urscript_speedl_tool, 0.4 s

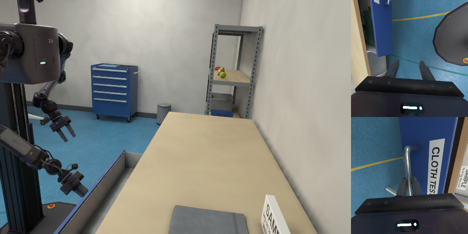R -373 719 981, 77 63 -11, 62 -78 -8, 14. L -591 573 1323, 56 82 -13, -81 57 11, 55. Base. Camera 1417, 2 29 96, 100 -6 0

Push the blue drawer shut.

speedl(in_tool([-0.001, 0.053, 0.067, 0.00, 0.00, 0.00]), a=5) # right
rq_move(255) # right
speedl(in_tool([0.000, 0.000, 0.000, 0.00, 0.00, 0.00]), a=5) # left
rq_move(128) # left
set_base([0.000, 0.000, 0.000])
